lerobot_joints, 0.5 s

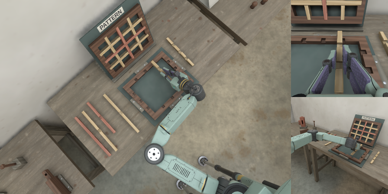R joints -24 83 87 110 152 90 -84, 836 -241 71, 84 1 -54, 1 -100 0, 15. Torso joints 619. Base. Camera 655 92 1162, 14 -14 -98, -70 -72 0
{"j1.pos": -23.7, "j2.pos": 83.4, "j3.pos": 87.2, "j4.pos": 109.8, "j5.pos": 152.2, "j6.pos": 89.7, "j7.pos": -83.9, "grip.pos": 12, "t1.pos": 618.9, "forward.pos": 0.0, "left.pos": 0.0, "turn_left.pos": 0.0}

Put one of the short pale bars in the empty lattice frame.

{"j1.pos": -22.3, "j2.pos": 85.5, "j3.pos": 89.7, "j4.pos": 109.0, "j5.pos": 151.0, "j6.pos": 88.5, "j7.pos": -86.9, "grip.pos": 0, "t1.pos": 617.7, "forward.pos": -0.1, "left.pos": 0.2, "turn_left.pos": 0.0}
